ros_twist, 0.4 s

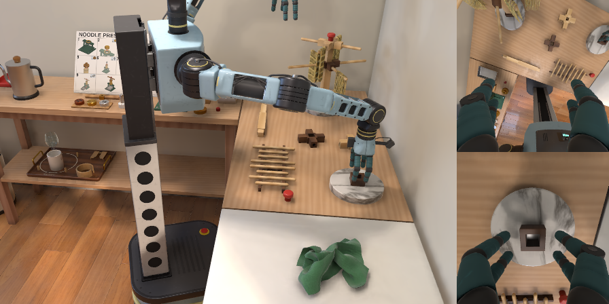R 587 -346 72, 0 0 -100, -38 -93 0, 68, tips 19 -42 131, 19 42 132, -19 42 132, -19 -42 132. L 461 116 489, 0 0 -100, 0 -100 0, 112, tips 19 66 131, 19 -66 131, -19 -66 131, -19 66 131. Base. Camera -131 -1411 897, 21 82 -53, 97 -24 0

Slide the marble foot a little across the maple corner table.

right_twist: {linear: {x: 0.001, y: 0.002, z: -0.043}, angular: {x: 0.00, y: 0.00, z: 0.00}}
right_gripper: {position: 0.063}
right_thumb: {thumb_x: 0.000, thumb_y: 0.013, thumb_z: 0.000}
right_index: {index_x: 0.000, index_y: -0.013, index_z: 0.000}
right_middle: {middle_x: 0.000, middle_y: -0.013, middle_z: 0.000}
right_ring: {ring_x: 0.000, ring_y: 0.013, ring_z: 0.000}
left_twist: {linear: {x: 0.000, y: 0.000, z: 0.000}, angular: {x: 0.00, y: 0.00, z: 0.00}}
left_gripper: {position: 0.112}
left_thumb: {thumb_x: 0.000, thumb_y: 0.000, thumb_z: 0.000}
left_index: {index_x: 0.000, index_y: 0.000, index_z: 0.000}
left_middle: {middle_x: 0.000, middle_y: 0.000, middle_z: 0.000}
left_ring: {ring_x: 0.000, ring_y: 0.000, ring_z: 0.000}
cmd_vel: {linear: {x: 0.000, y: 0.000}, angular: {z: 0.000}}
